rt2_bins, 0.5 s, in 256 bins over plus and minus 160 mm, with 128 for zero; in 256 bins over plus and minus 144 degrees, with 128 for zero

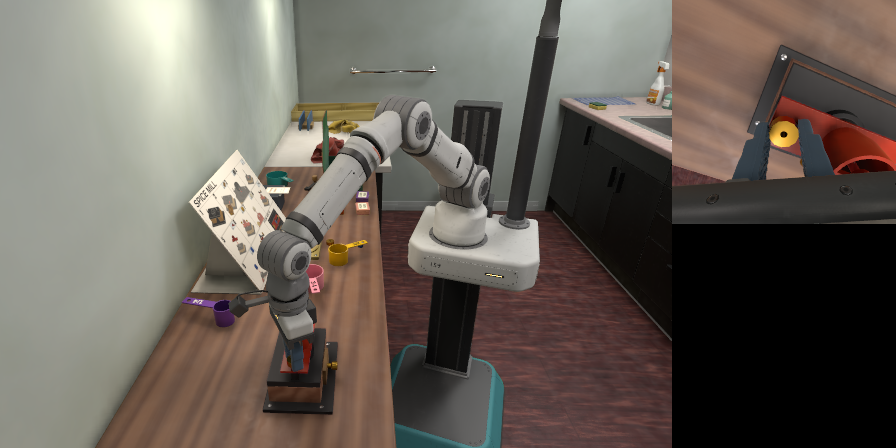R 687 -220 113, 0 0 -100, -69 -72 0, 25. Base. Camera 1231 90 704, -83 -33 -45, -36 93 -2

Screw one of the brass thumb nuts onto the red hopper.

0 129 128 128 128 128 74 209 128 128 128
